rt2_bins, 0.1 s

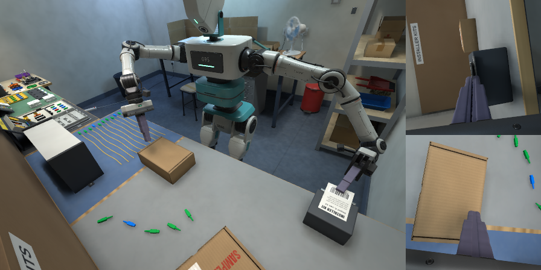R 571 -41 163, 22 34 -91, 97 -3 23, 0. L 344 694 84, 97 -22 -14, -14 1 -99, 0. Base. Camera 900 610 660, -58 -54 -60, -62 78 -11

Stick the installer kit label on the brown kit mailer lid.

0 128 128 128 128 128 128 255 125 128 137 128 128 128 255 128 128 128
